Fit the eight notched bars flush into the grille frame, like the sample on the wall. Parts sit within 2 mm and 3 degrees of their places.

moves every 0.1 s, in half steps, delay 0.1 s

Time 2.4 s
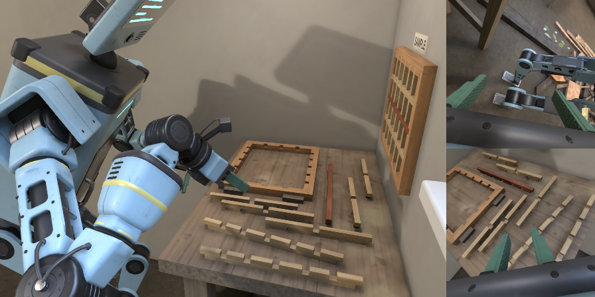C523 R510598417565571528539501408034e440602347 L448649511480572433409462486110e395630587

R518524501500536512500 L500500500
R518524499500536510500
R516526499500534510500e537504530
R514526502500534512500e537486518
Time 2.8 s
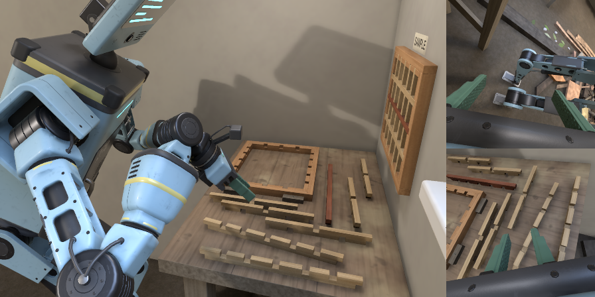C523 R514603417564575512515503401034e447605353 L448649511480572433409462486110e395630587

R514526500500534512500e536476512
R512526500500534512500e536474512 L500500500500500502500
R510526500500534512500e537474514
R510524500500534510500e537474516
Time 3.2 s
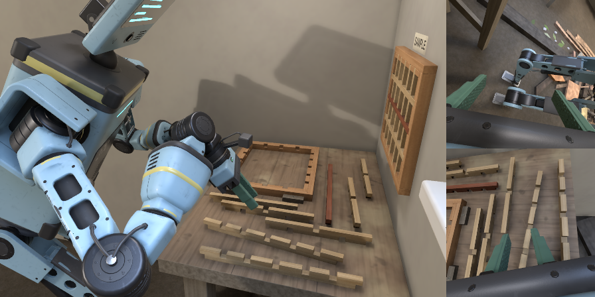C523 R517608417558581496488503401034e455601357 L448649511480571433409461486110e395630587

R510526500500534510500e535476519
R509526503500534512500e532482521
R506522501502530510500e526488520
R504518501501522506500e516494514
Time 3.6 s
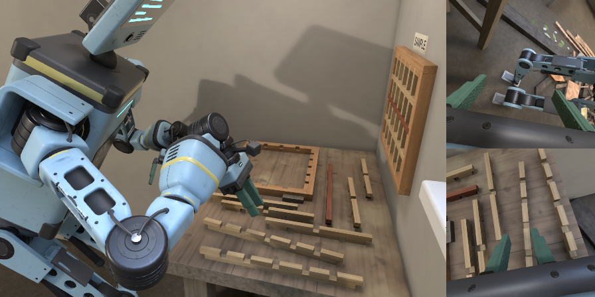C523 R519614417549585481463501407034e463596361 L448649511480571433409461486110e395630587

R502512502501512504500e510496511
R500504502500504502500
hold
R500500500
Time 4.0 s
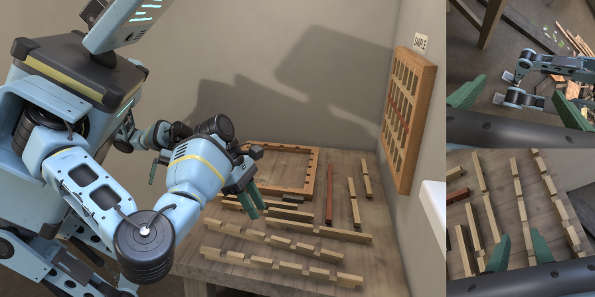C523 R519616417545587478455500411034e465595363 L448649511480571433409461486110e395630587

hold
R499514496500502500500e497498494
R497538492498504502500e492496485
R494552491e489494483
R497552492500502500500e489492483
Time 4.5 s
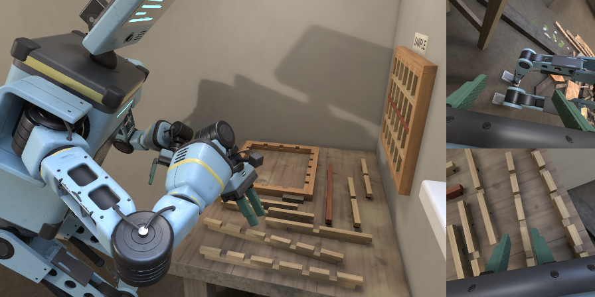C523 R519621416544587476454499411034e465594362 L448649511480571433409461486110e395630587

R497546496e494488489
R498540500e497488492
R498528500e499492496
R500512500
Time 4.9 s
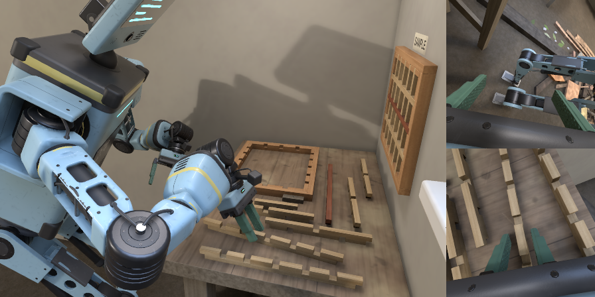C523 R518631416544587476453499412034e463592359 L448649511480571433409461486110e395630587

hold
R500498500500500502466
hold
hold
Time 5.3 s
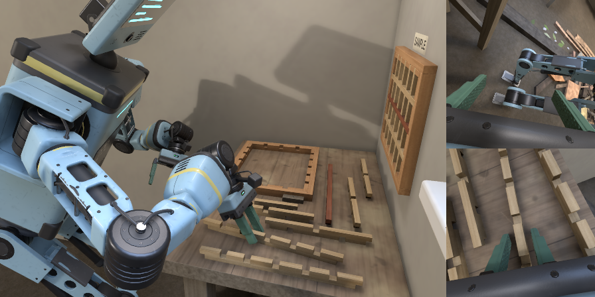C523 R518632415543587476453499412028e463592359 L448649511480571433409461486110e395630587

hold
hold
hold
R500470502
R501444508500498500500e516468499
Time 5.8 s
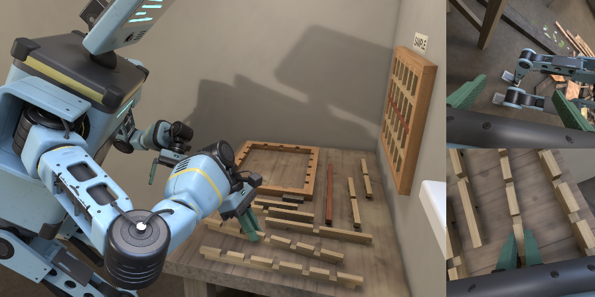C523 R518632415543587476453499412013e463592359 L448649511480571433409461486110e395630587

R504446526500484500500e523456504
R505462546500470500500e522468511
R508474560500466500500e524484521
R509484565500464500500
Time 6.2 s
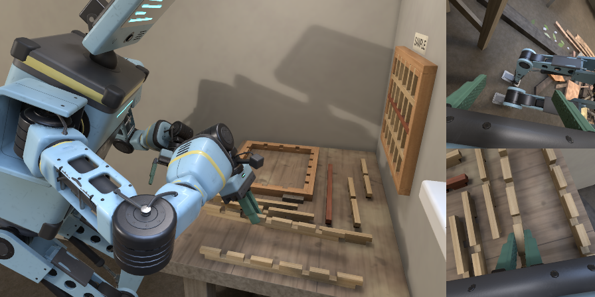C523 R519621421546587481464499407013e467585360 L448649511480571433409461486110e395630587

R509492571500464500500
R508496578500464498500
R508498578500464498500
R508498576502464500500
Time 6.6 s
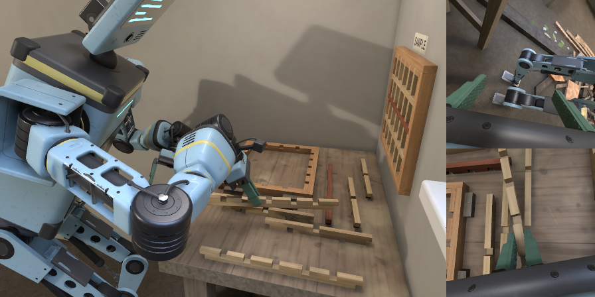C523 R521619437549587494491499400013e473584367 L448649511480571433409461486110e395630587

R508500574502464500500
R507500572500464500500
R506498572500464500500e522492535
R506498572500464500500
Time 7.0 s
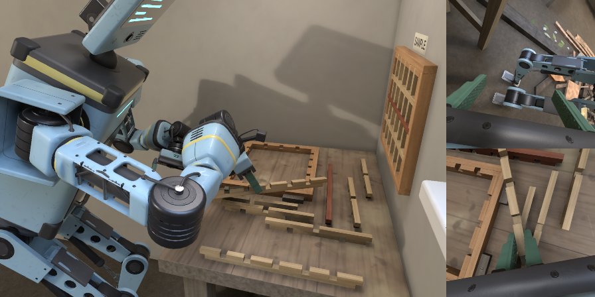C523 R523619453548587508519499402013e478585376 L448649511480571433409461486110e395630587

R506500572500464500500
R507500572502464500500
R505500570502464500500
R505498570500466500500
